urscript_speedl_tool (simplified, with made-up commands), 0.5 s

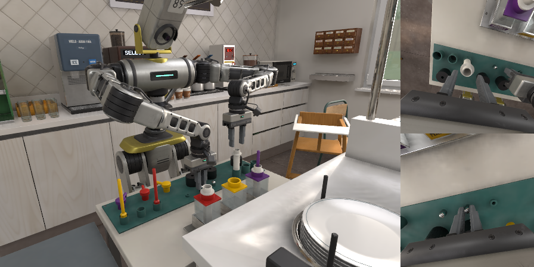R -8 451 805, 0 100 0, -80 0 -60, 13. L 136 325 912, 0 100 0, -80 0 -60, 44. Base. Camera 1279, -1 30 95, 100 2 0

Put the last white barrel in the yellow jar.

right: speedl(in_tool([0.036, 0.023, -0.115, 0.00, 0.00, 0.00]), a=5)
right: rq_move(232)
left: speedl(in_tool([0.000, 0.000, 0.000, 0.00, 0.00, 0.00]), a=5)
left: rq_move(154)
set_base([0.000, 0.000, 0.000])
